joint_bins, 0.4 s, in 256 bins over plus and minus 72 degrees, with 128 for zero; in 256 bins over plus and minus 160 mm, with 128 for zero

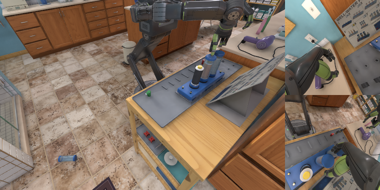R joints 103 17 -99 52 -52 91 97, 553 -99 1022, 10 -19 -98, -47 86 -21, 73, tips 15 3 125, 24 91 125, 6 91 125, -10 41 65, -21 39 59. L joints 103 71 -87 113 74 -73 43, 496 321 1048, 4 0 -100, -100 0 -4, 41, tips 15 -19 124, 23 -74 126, 6 -75 126, -10 -40 66, -22 -39 60. Torso joints 386. Base. Camera 861 -816 1379, -57 42 -70, 62 78 -3

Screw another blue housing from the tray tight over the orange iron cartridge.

127 108 125 101 118 164 43 194 128 128 128 128 128 128 128 128 128 128 127 129 128 128 128 128 128 128 128 128 128 128 108 128 128 128 128 128 128 128 128 128 128 128 128 128 128 128 128 128 128 128
